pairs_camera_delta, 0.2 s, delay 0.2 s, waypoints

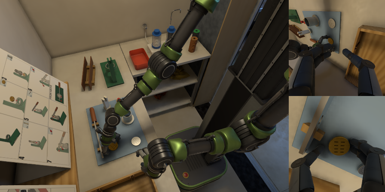R -184 286 1002, 3 60 80, 49 -71 51, 67, tips 0 -42 146, 12 42 146, -12 42 146. L -11 284 782, -36 12 93, 23 97 -4, 28, tips 0 23 145, 12 -22 147, -12 -22 147. Base. Camera 993, -2 -60 -80

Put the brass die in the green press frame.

R: position x=+1 y=+1 z=+2 rotation rx=+0.3 ry=+0.7 rz=+0.5 grip=-10 thumb thumb_x=+0 thumb_y=+8 thumb_z=+0 index index_x=+0 index_y=-8 index_z=+0 middle middle_x=+0 middle_y=-8 middle_z=+0 | L: position x=+0 y=-1 z=+0 rotation rx=-0.1 ry=-0.2 rz=-0.2 grip=+1 thumb thumb_x=+0 thumb_y=+0 thumb_z=+0 index index_x=+0 index_y=+0 index_z=+0 middle middle_x=+0 middle_y=+0 middle_z=+0 | base forward=+0 left=+0 turn_left=+0.0
